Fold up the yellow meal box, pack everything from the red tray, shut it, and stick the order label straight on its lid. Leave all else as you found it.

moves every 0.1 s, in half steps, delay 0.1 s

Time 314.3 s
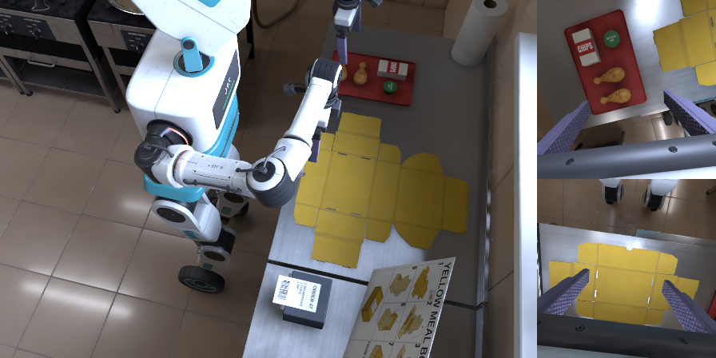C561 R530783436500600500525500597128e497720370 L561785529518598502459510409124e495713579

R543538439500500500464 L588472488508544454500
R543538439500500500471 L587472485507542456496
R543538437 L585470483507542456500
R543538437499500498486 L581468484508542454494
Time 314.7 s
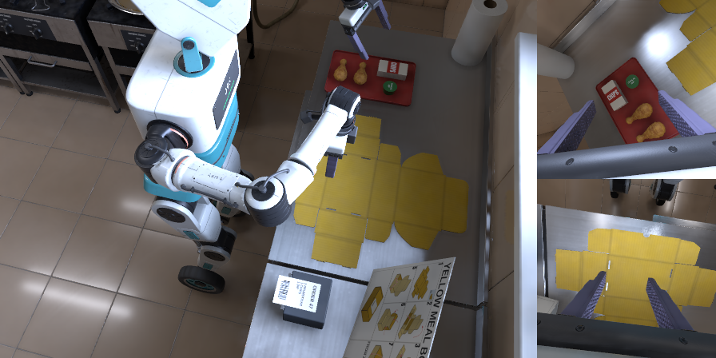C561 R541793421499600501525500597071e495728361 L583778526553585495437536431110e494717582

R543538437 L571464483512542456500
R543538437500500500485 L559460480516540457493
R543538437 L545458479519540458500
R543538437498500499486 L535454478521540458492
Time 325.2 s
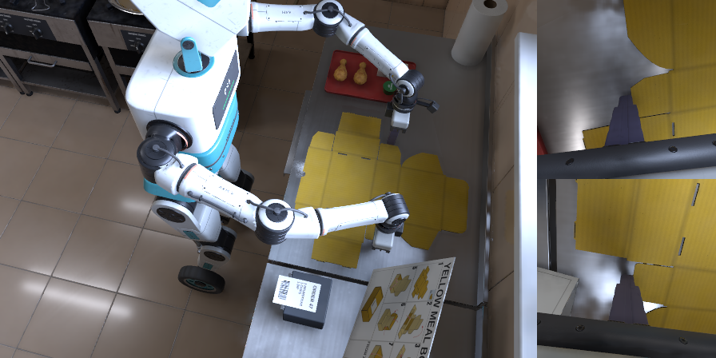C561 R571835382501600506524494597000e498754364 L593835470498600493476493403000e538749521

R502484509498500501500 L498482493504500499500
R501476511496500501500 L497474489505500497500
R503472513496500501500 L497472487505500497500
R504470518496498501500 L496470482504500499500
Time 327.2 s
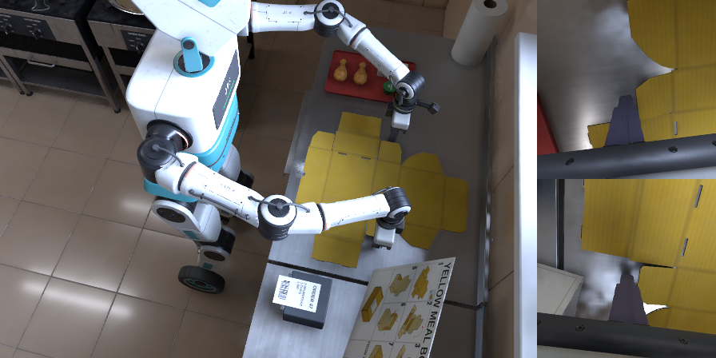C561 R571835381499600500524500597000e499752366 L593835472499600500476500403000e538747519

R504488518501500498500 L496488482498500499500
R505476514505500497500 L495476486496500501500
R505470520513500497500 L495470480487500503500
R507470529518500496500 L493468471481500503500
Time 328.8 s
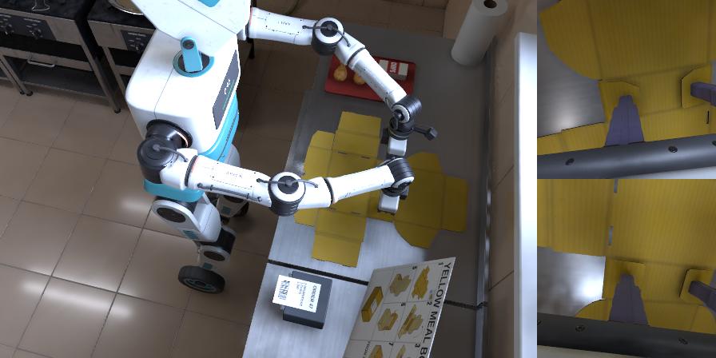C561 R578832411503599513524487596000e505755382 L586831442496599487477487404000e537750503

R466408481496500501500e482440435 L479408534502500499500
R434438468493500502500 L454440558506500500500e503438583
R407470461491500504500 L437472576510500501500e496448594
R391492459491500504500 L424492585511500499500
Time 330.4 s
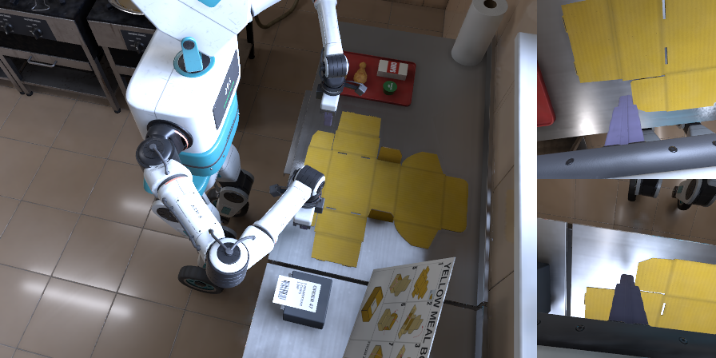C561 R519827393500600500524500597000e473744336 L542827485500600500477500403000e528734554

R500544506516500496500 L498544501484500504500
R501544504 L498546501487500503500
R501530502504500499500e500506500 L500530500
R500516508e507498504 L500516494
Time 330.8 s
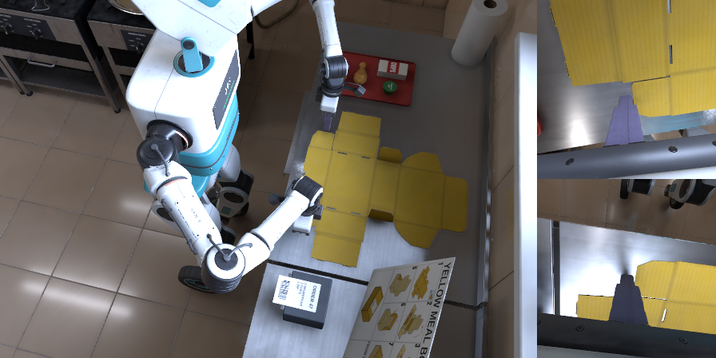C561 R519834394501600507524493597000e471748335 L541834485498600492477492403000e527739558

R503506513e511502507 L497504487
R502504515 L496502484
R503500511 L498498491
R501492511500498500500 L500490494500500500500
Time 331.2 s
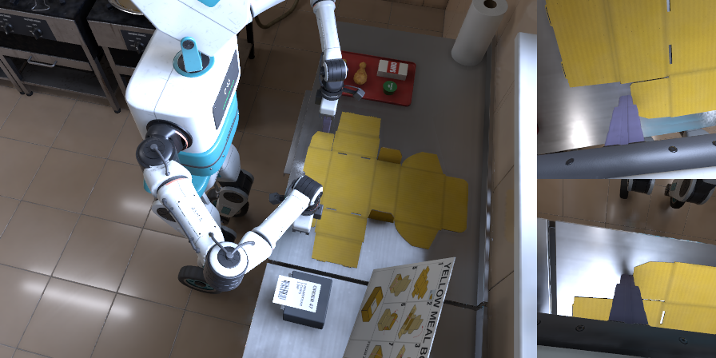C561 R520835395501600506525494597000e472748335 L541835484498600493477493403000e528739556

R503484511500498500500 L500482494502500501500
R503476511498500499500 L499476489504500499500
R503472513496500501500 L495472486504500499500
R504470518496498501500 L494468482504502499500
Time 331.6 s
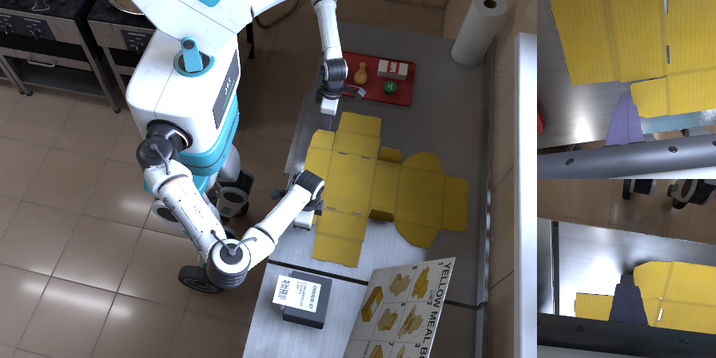C561 R520831396500600503524497597000e474746336 L541831483499600498477497403000e528737554

R505468522496498501500 L495468480502502499500
R506470526 L494470476500500500500
R507474529 L493472473e505480481
R503482513 L497482489498500499500
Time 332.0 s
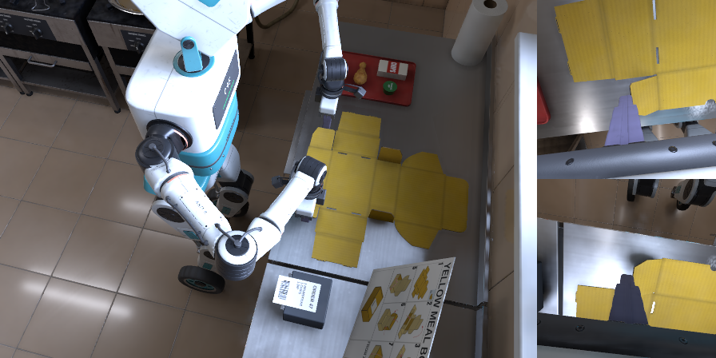C561 R521824399499600498524502597000e479742340 L540824479500600501477501403000e530732549

R496494491 L503494513
R493510473 L507510529
R492522467 L508524533
R494520476 L505522522
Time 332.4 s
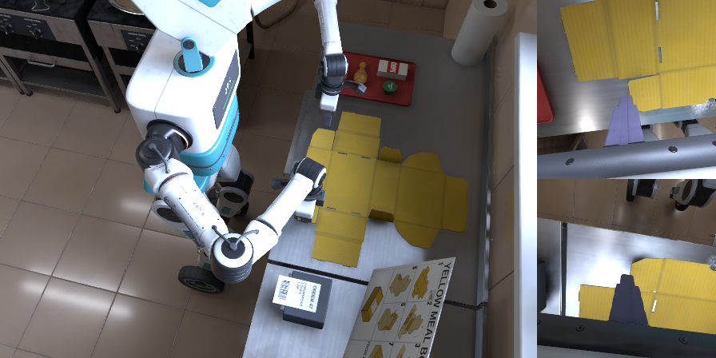C561 R519826395500600500523500597000e475743337 L541826484500600500477500403000e528733554

R498508491
L501500502
hold
R500500500
hold
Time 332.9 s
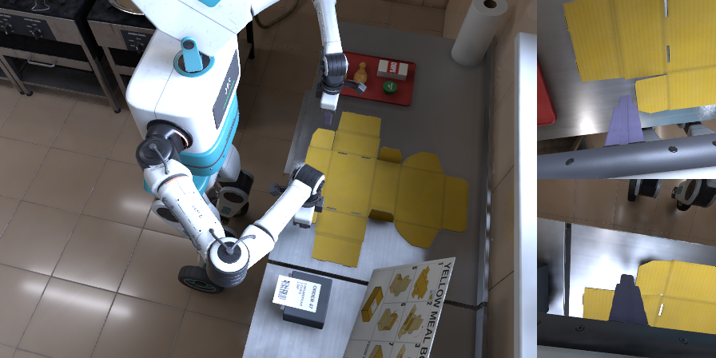C561 R519827394500600500524500597000e474744336 L541827485500600500477500403000e528734555

R500512500 L501512498
R502540501 L501540498
R503552505 L498552493
R505532512 L498532485
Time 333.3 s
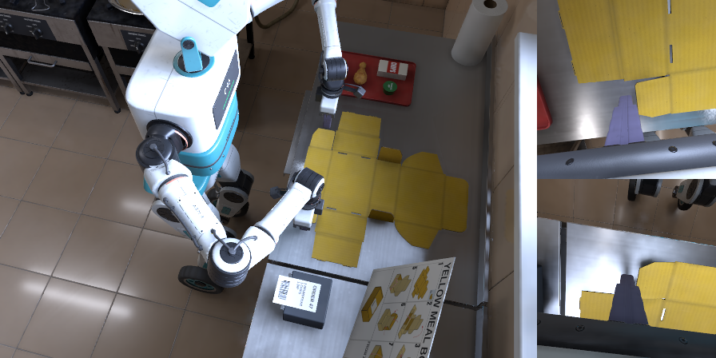C561 R519834394499600500523500597000e475747337 L541834485500600500477500403000e529737553

R506504518 L496504482
R504484516502500499500 L496484484498500501500
R504474518507500498500 L496474482493500502500
R505470522513500497500 L495468478485500502500
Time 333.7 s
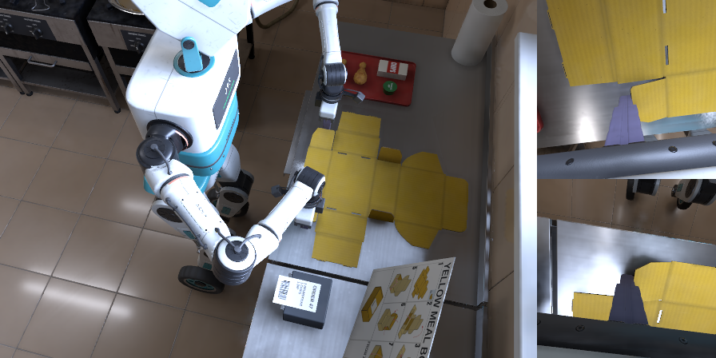C561 R520833397500600501524499597000e476747338 L541832482499600499477499403000e530737551

R508470533520500495500 L492468467478500505500
R513474553527500493500e489498493 L487474447474500506500e493500513
R517482571527500493500e505502503 L483482431476500506500e504502493
R519488571 L483488429486500505500e516502469
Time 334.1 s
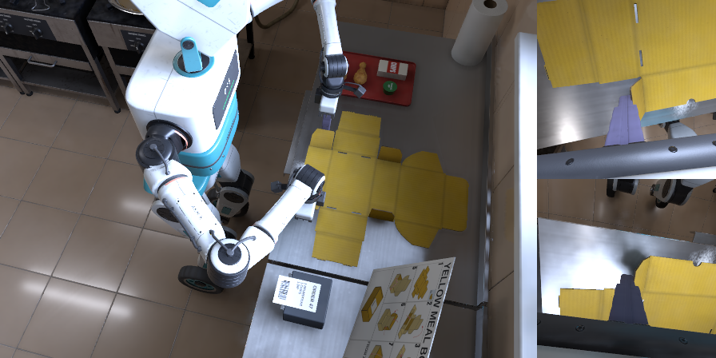C561 R523826408504598518524481595000e475746337 L538826471495598482477481405000e528737554

R517496569 L485496432498500501500e525494443
R516514564496500501500 L484514436502500499500e528500431
R513530551493500502500 L487528447507500498500
R509538536493500502500 L491538464507500498500
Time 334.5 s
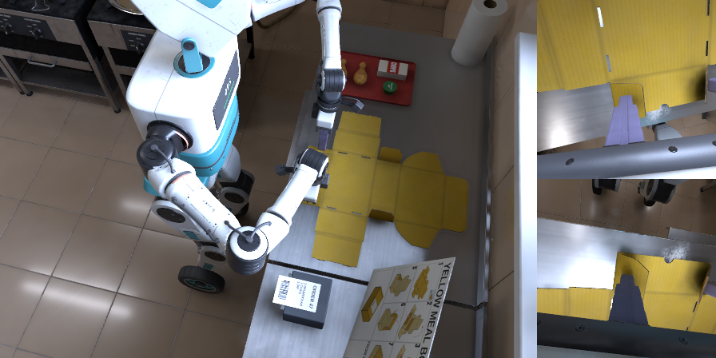C561 R526828420504598517523483596000e483747344 L535827459495598483477482404000e533736544

R506536518494500500500 L494536482507500498500
R502518507 L498520493
R500486500 L500498500
R499438498 L501476502
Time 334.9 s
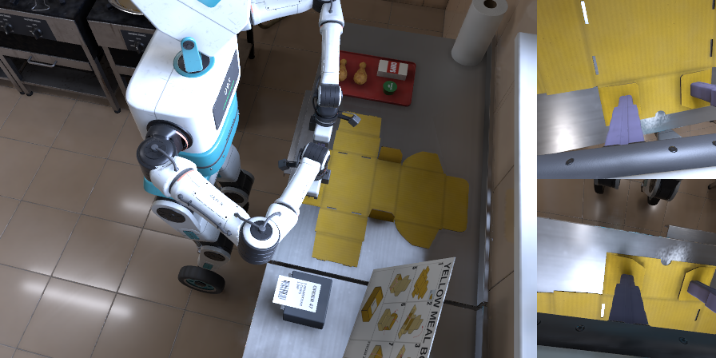C561 R527832424503599513524486596000e489749350 L534833455496599487477486404000e536739534

R498408499502508501510 L501460502
R497426505506528500507 L499456502
R497456510511544499510 L499454502
R499478512513552497500e485488486 L501456502
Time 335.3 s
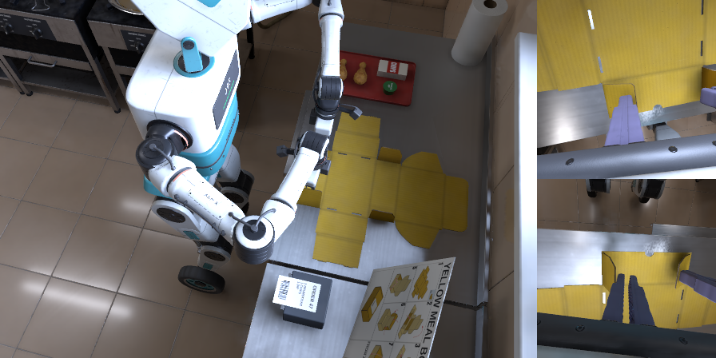C561 R526817424506599516537483591010e487743348 L534825456496599486477486404000e535735536

R500490515513556497505 L501458504501500496510
R500496516513556497500 L499466510501498488508
R498498514515556498506 L502474517501498482512
R498500514515556498500 L501484519501500480500
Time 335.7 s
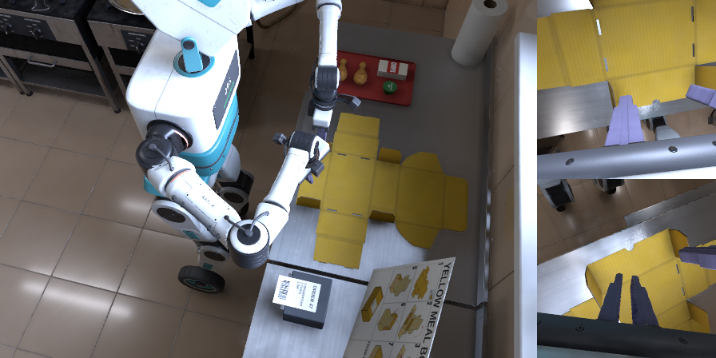C561 R526815428516596521571474566021e485742345 L534816457503599487477488403000e534730538

R498500514513556497505 L500492516504500478518e494474500
R499500512513556497500 L500498515504498478500e496474493
R499500512515556498505 L500498515502498478518e497484497
R501500513515556498500 L500498516501498480500e498490499
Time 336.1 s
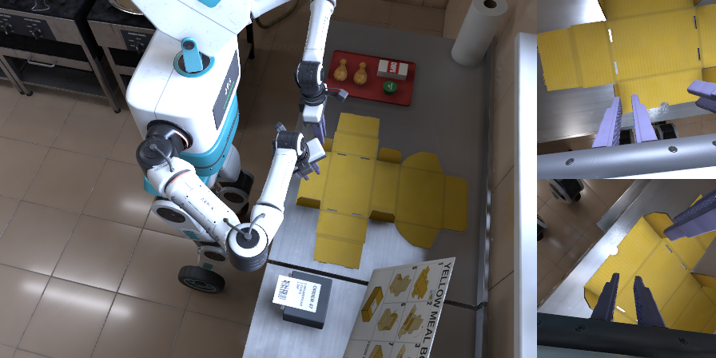C561 R526815430528594522590467527031e484744345 L534814461520597489476494403024e532725539

R501500511513556497505 L501498519503498480506
R499502510513556497500 L501498519504498478500
R497502510513546499500 L498498514503498482500
R499500504506526500500 L500500506501500490500
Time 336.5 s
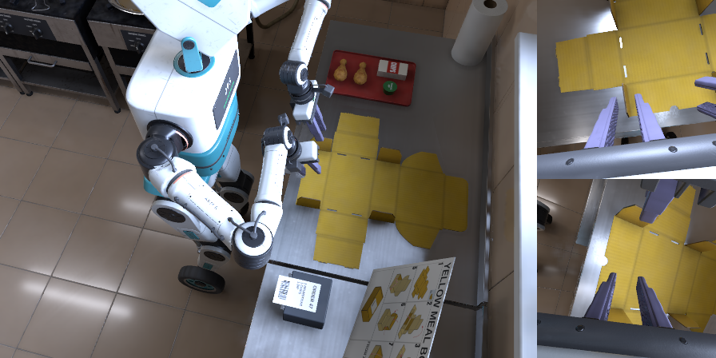C561 R526815433538591518592464485036e486747347 L534814465535593491477499403030e532723538

hold
L500500500
R500500500
L499508498
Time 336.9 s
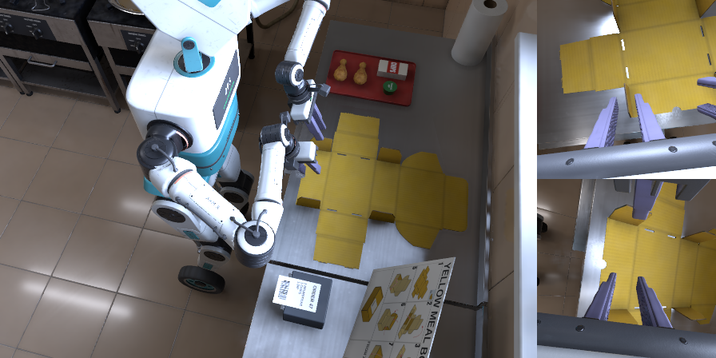C561 R526815433539590516591465478036e487749348 L535814465538592491477500403030e532722537

R501500496500498500500 L496530491500496500500
R502502494 L495546488
R502502494500498500500 L498550493
R502502494 L501548498
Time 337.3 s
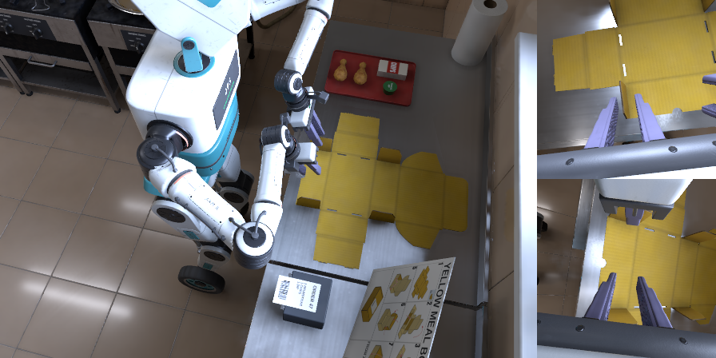C561 R526815432539590517591465478036e487749347 L534821464538592492478500402030e534726533

R502502494500498500500 L500548500
R500502494 L500540500500500500470
L499520502
L498504499
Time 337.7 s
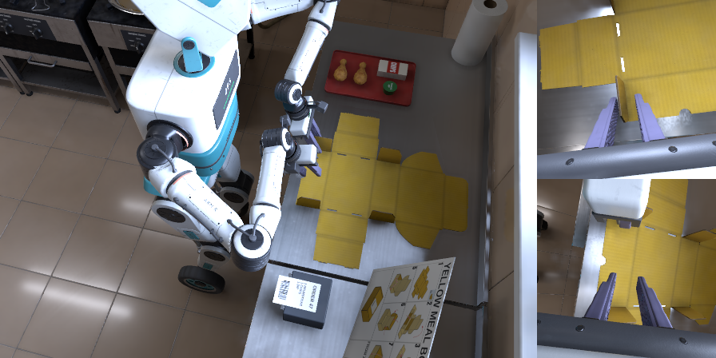C561 R526816431539590517591465479036e485749346 L534830464538592492478500402030e536734530

L498500499
L500500500
hold
L502498501502500509500
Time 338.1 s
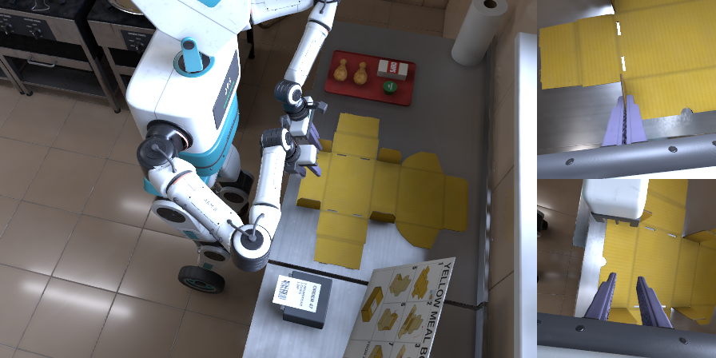C561 R526816431539590517591465479036e485749346 L534830464538592492478500402002e536734530

L506492502509500529500
L510486501513498547500
L515484498511498553500
L516486496511498553500
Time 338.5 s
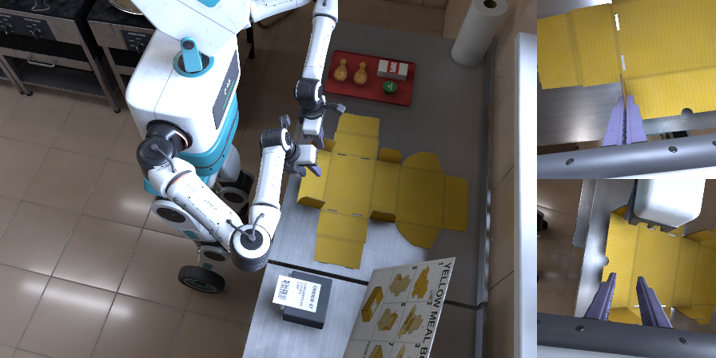C561 R526816431539590517591464479036e485749346 L536827463509600499478501402002e535731533

L516488496513498553500
L515490498512500555500
L515492498512500555500
L516494496513500551500
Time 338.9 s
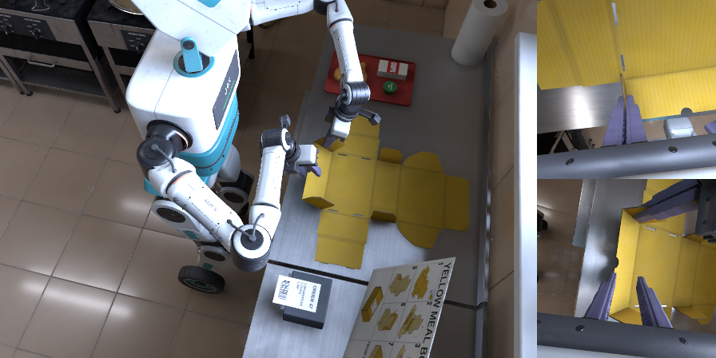C561 R526816431539590517591464479036e485749346 L540824463468595507478500402002e537738526

L516496496513500547500
R502502501500500500494 L513498497512500542500
R511520497497500487500 L506500500507500529500
R524544494494500474488 L502502501
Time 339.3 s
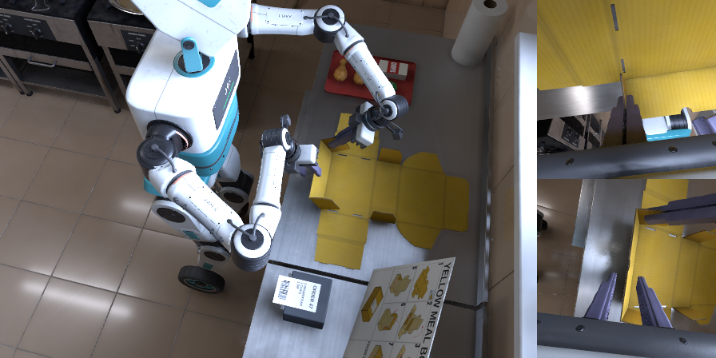C561 R527816431541590517591463479036e485749346 L543823462442581512479500402002e538747513

R528554495496500476500e500538506
R528554495497500487476
R520536495
R505516497
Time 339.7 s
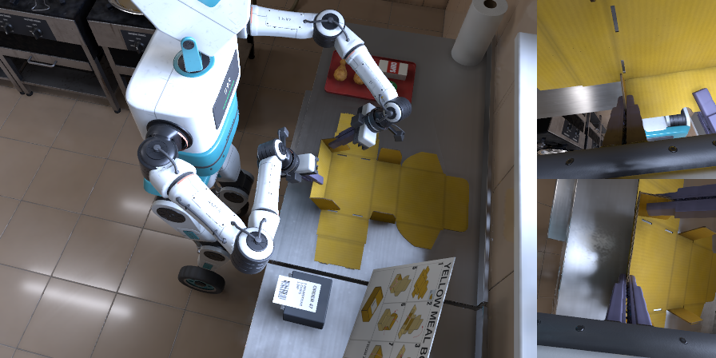C561 R533826430554583514584449481003e486756347 L543823462442580512479500402002e538748510

hold
R503516497501500504500 L498502499501500504524
hold
hold
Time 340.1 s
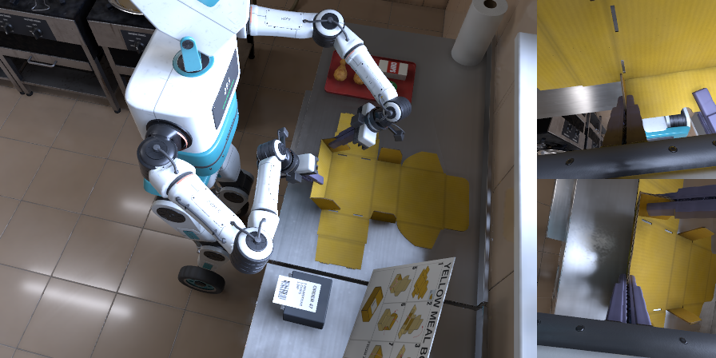C561 R533826430554583514584449481002e485756347 L543823462442580512479500402008e538749510

hold
L502498501500500500515
R503514497505500522500 L526472494502496499500
R508512494508500539500 L555440488503488497509
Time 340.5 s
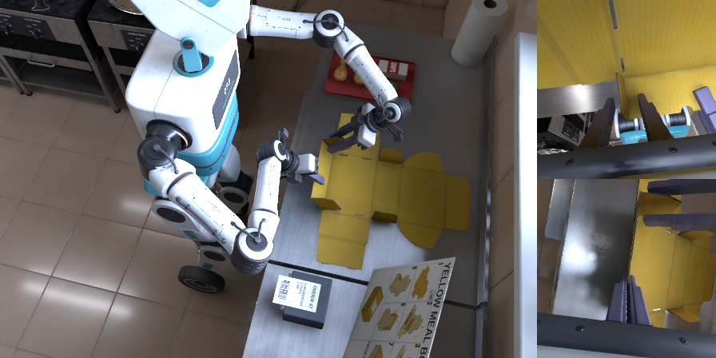C561 R533826430553583514584449482002e485757347 L543822462441580513479500402041e538749510

R510512494510502548500 L562446483507474489500
R510514494510502548500 L555472486511458482508
R508518494510502548500e509500506 L547490485513452481500e501472513
R508522494511502546500e521508524 L543494486513450481507
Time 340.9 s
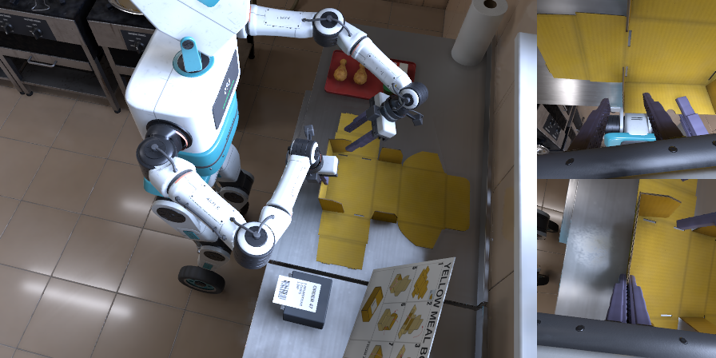C561 R537825429519596522597485479002e488750349 L557813458449586503508508401058e537742506

R503524497508502533500 L543496486513450481500
L544498489511450480508
L544496489511450480500
L544496491513450481508
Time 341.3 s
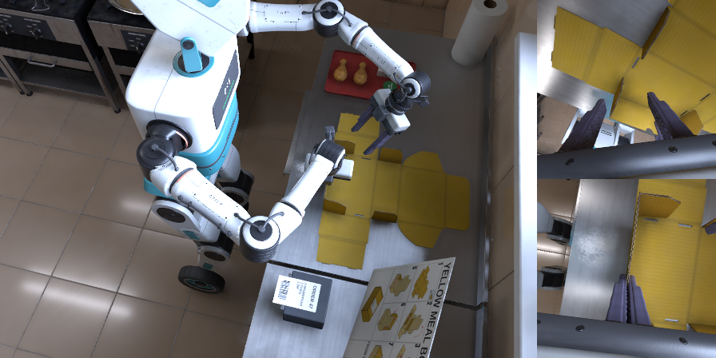C561 R538825429508597525598498479002e490750351 L566812456463593494547514413073e538738511

L544496491514450479500
L544498491512450478507e498470506
L546496491511450480500e494470500
L545496493513450481508
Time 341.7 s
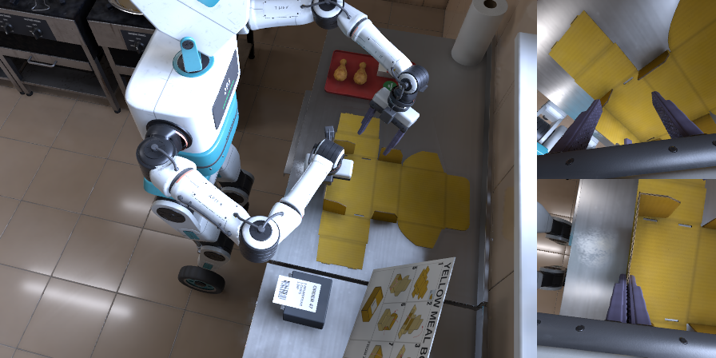C561 R538825429508597525598498479002e490750351 L574811454479597493575512435088e537733512

L545496493513450481500
L545498493511450480504
L543526495506458485500
L536558495501470490500
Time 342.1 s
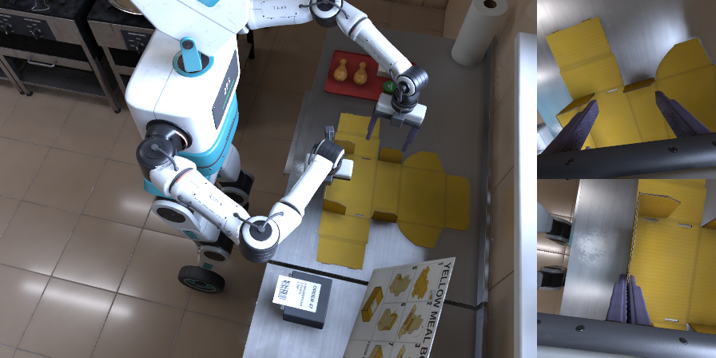C561 R538825429508597525598498479002e490750351 L585812453496600497596503472100e536730507

L525552498497484495500
L511520499
hold
hold
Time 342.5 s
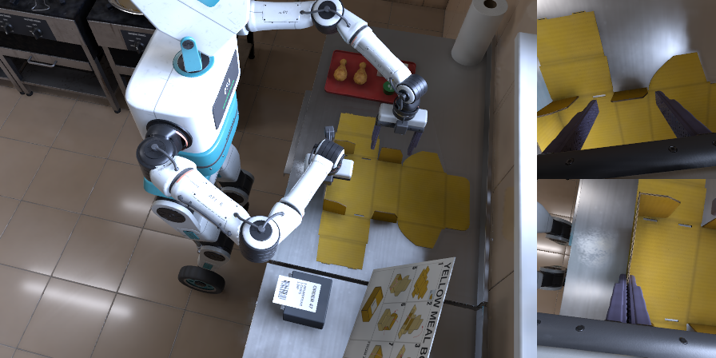C561 R538825429508597525598498479002e490750351 L588818453498600495598500479100e537734507

hold
hold
L504502499
L504504499
hold
